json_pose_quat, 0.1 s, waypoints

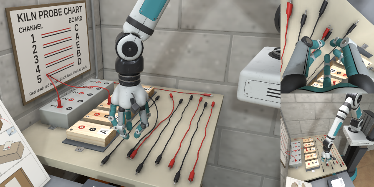R 432 291 70, 0 -1 -100, 98 -20 0, 34, tips 0 -25 146, 24 -8 147, 15 20 147, -15 20 146, -24 -8 147. Base. Camera 34 858 468, 50 -78 -38, -84 -54 0
{"arm": {"position": [0.432, 0.291, 0.070], "rotation": [0.004, 0.775, 0.632, -0.001], "gripper": 0.034, "thumb": [0.000, -0.025, 0.146], "index": [0.024, -0.008, 0.147], "middle": [0.015, 0.020, 0.147], "ring": [-0.015, 0.020, 0.146], "little": [-0.024, -0.008, 0.147]}, "base": [0.000, 0.000, 0.000]}

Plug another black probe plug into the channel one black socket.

{"arm": {"position": [0.428, 0.295, 0.058], "rotation": [0.000, 0.783, 0.622, -0.001], "index": [0.023, -0.008, 0.147], "little": [-0.025, -0.008, 0.146]}}
